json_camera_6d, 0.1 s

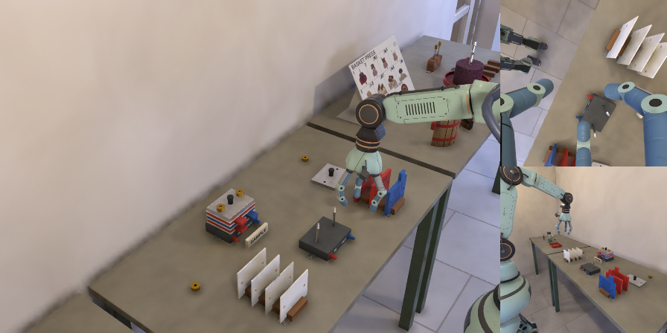R 284 87 1487, -8 90 43, -75 -34 56, 64, tips 0 -48 147, 31 18 147, -31 18 147. Base. Camera 1269, -2 -82 -57
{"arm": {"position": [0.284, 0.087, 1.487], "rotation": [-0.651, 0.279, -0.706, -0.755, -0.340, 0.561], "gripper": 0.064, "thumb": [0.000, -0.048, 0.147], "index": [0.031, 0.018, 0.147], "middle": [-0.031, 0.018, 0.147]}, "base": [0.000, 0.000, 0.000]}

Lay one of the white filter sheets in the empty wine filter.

{"arm": {"position": [0.255, 0.123, 1.497], "rotation": [-0.863, 0.119, -0.492, -0.496, -0.388, 0.777], "gripper": 0.050, "thumb": [0.000, -0.036, 0.147], "index": [0.026, 0.015, 0.147], "middle": [-0.026, 0.015, 0.147]}, "base": [0.000, 0.000, 0.000]}
